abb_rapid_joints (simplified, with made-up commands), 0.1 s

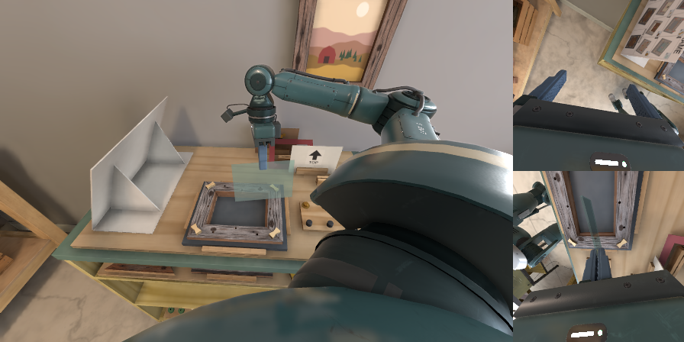R joints 70 76 -63 110 100 -103 -16, 363 -358 181, -18 13 -97, 75 -62 -23, 2. L joints 112 35 -79 60 96 -99 -6, 596 253 415, 29 -18 -94, -56 -83 -1, 110. Torso joints 448. Base. Head -45 42. Camera 88 -59 522, 52 -53 -67, -71 -71 0
T_ROB_R: MoveAbsJ [69.7,76.2,-62.9,109.5,100.3,-103.3,-16.1], v10, fine, tool0;
T_ROB_R: g_MoveTo 1.8;
T_ROB_L: MoveAbsJ [111.8,35.4,-79.5,59.6,96.5,-98.9,-6.2], v10, fine, tool0;
T_ROB_L: g_MoveTo 110.0;
Set_torso [447.9];
Set_base [0.0,0.0,0.0];
Set_head [-45.1,42.1];

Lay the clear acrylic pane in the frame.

T_ROB_R: MoveAbsJ [70.6,66.4,-63.2,106.2,100.3,-104.8,-11.4], v400, fine, tool0;
T_ROB_R: g_MoveTo 0.0;
Set_base [0.1,0.2,0.0];
Set_head [-44.9,42.1];
